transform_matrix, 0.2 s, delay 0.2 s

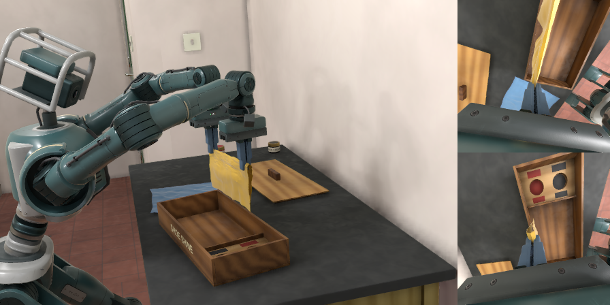R 514 -268 215, 0 1 -100, -98 -19 0, 3. L 469 -62 214, -1 0 -100, -98 -19 1, 3. Base. Camera 212 -1549 605, 19 95 -26, 97 -22 -8
right matrix: 0.193 -0.981 -0.004 0.514 -0.981 -0.193 0.011 -0.268 -0.011 0.002 -1.000 0.215; gripper: 0.003
left matrix: 0.188 -0.982 -0.006 0.469 -0.982 -0.188 0.005 -0.062 -0.006 0.005 -1.000 0.214; gripper: 0.003
base: 0.000 0.000 0.000

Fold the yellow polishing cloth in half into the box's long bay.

right matrix: 0.189 -0.982 -0.002 0.513 -0.982 -0.189 0.001 -0.268 -0.001 0.002 -1.000 0.189
left matrix: 0.196 -0.981 -0.009 0.471 -0.980 -0.196 0.017 -0.063 -0.018 0.005 -1.000 0.189
